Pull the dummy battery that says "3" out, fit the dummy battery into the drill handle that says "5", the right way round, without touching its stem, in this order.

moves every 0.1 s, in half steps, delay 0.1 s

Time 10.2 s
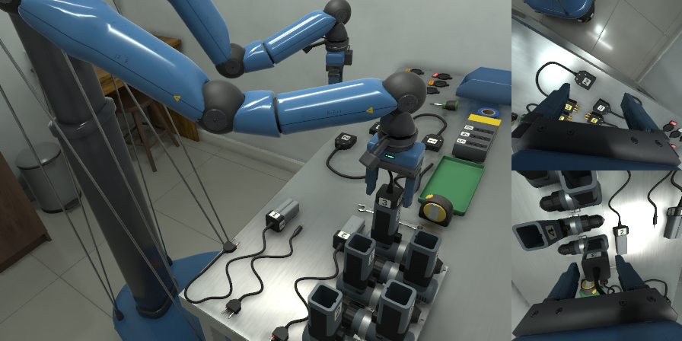C537 R559643406499600500419500559066e479586412 L552645534500600500528500596094e476609525

hold
hold
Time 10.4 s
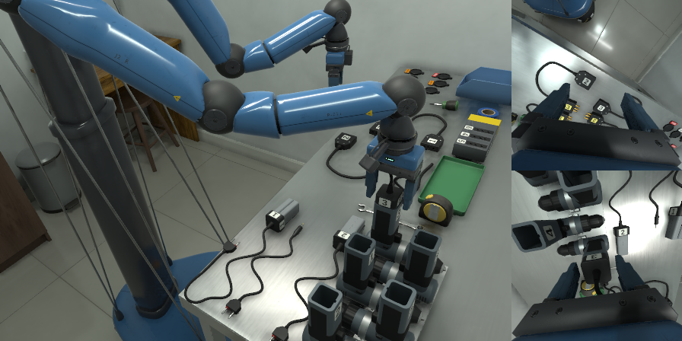C537 R559645406500600500419500559066e479586412 L552645534500600500528500596094e476609525

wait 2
R500498500502498500460
R500498500502498500460
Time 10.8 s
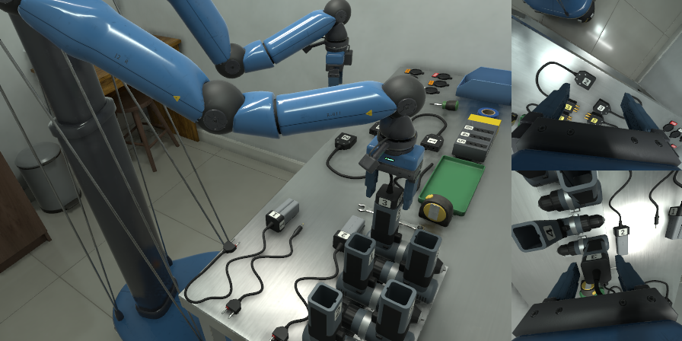C537 R559644406500600500419500559066e479586412 L552645534500600500528500596094e476609525

R500500500500500498460
hold
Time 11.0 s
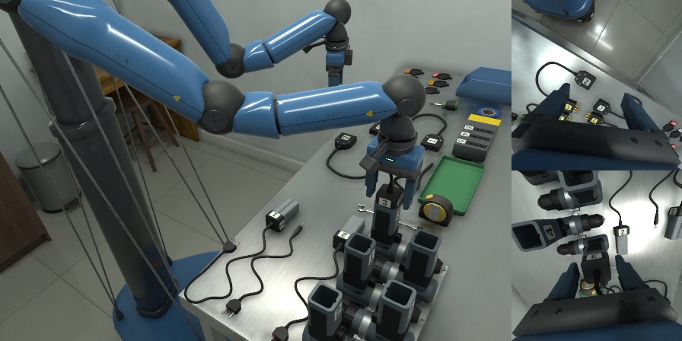C537 R559644406500600501419500558066e479586411 L552645534500600500528500596094e476609525

hold
R498498500500500500460
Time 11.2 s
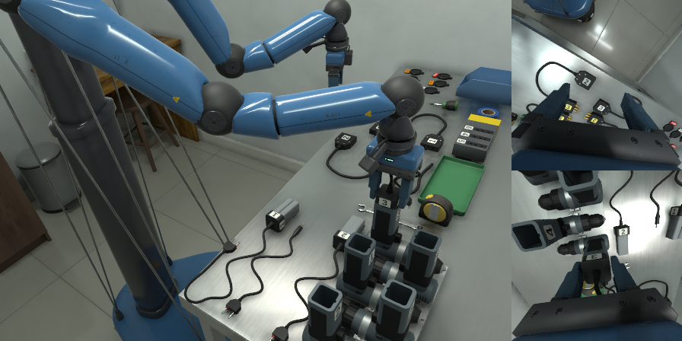C537 R559644406501600500419500558044e478586412 L552645534500600500528500596094e476609525

R498498500500500502490
R498498500500500502490
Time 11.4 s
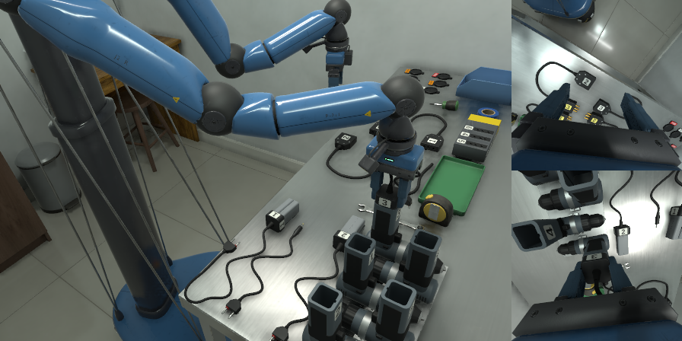C537 R559644406501600500419500558043e478586412 L552645534500600500528500596094e476609525

R498492500500500500490
R498482500
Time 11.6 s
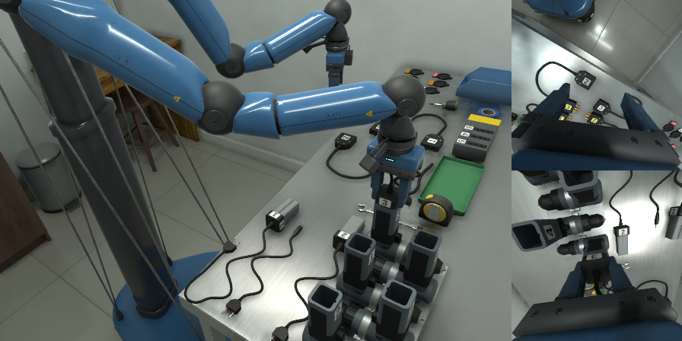C537 R559644406500600500419500558043e479586412 L552645534500600500528500596094e476609525

R500464500
R500444500
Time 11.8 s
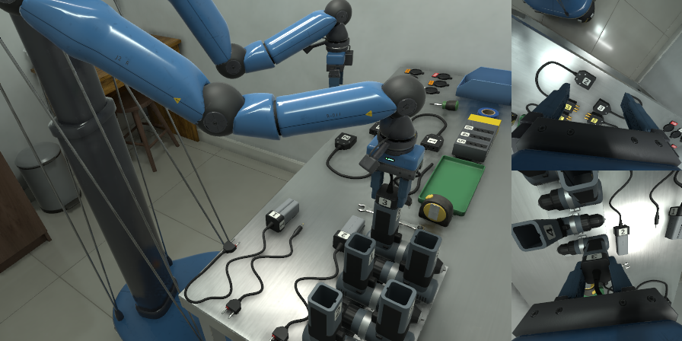C537 R559644406500600500419500558043e478586412 L552646534500600500528500596094e476609525

R498428500
R498418498
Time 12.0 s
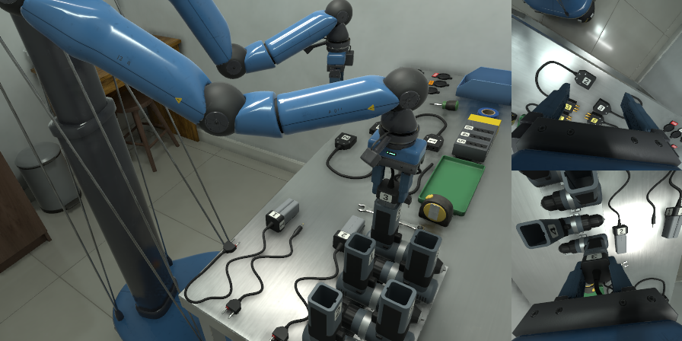C537 R559640406499600501419499558043e479586412 L552646534500600500528500596094e476609525

R498400498
R498408498
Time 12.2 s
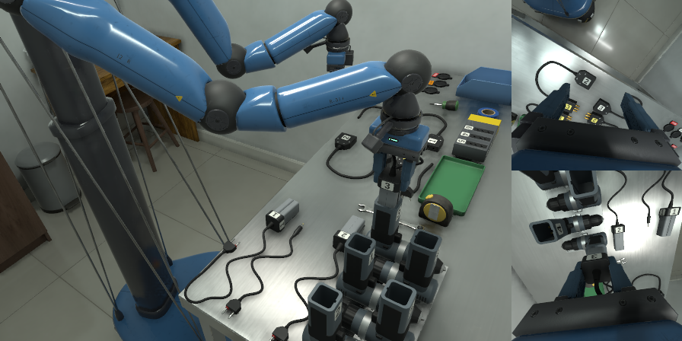C537 R559630406500600501419499558043e479585411 L552645534500600500528500596094e476609525

R498446498498504498500
R499488494500508500500
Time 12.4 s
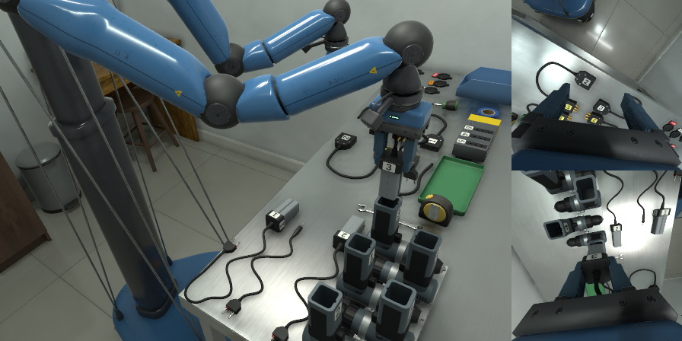C537 R558620406501600500419501559043e481583411 L551645534500600500528500596094e476609525

R500500488500516500500
R497498482502530498500
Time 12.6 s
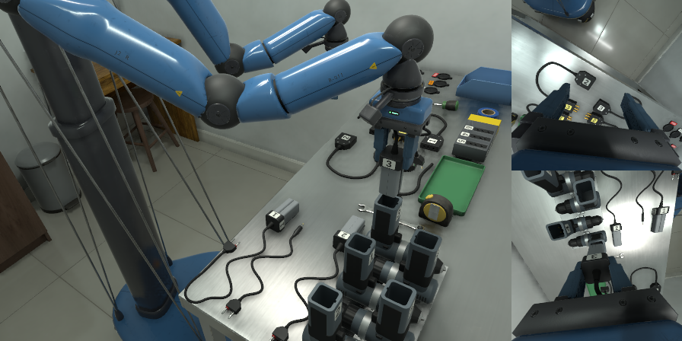C537 R558620405501600500422501562043e481583411 L551645534500600500528500596094e475609525

R494496475502542498500
R491498467502554498500
